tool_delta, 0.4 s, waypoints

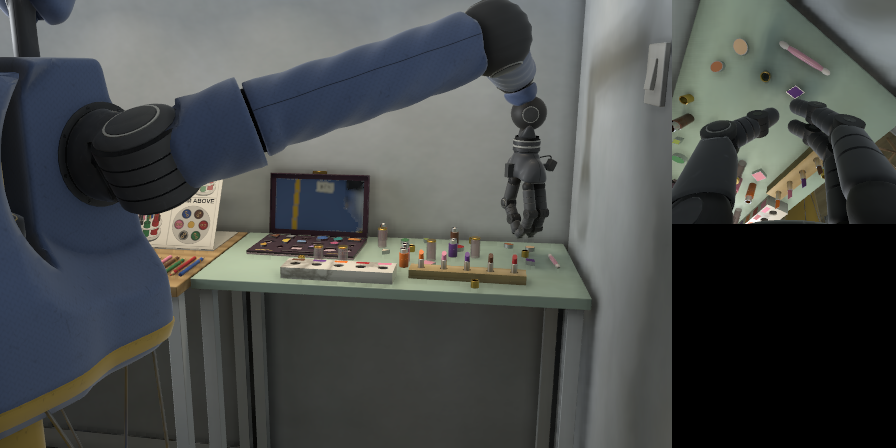R 425 372 1483, -1 100 3, 34 3 -94, 12, tips 0 -18 176, 15 17 178, -15 17 178. Base. Camera 459, 0 24 97, 100 1 0

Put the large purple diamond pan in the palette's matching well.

R521517513497500495501t500500500i500500500m500500500 B500500500
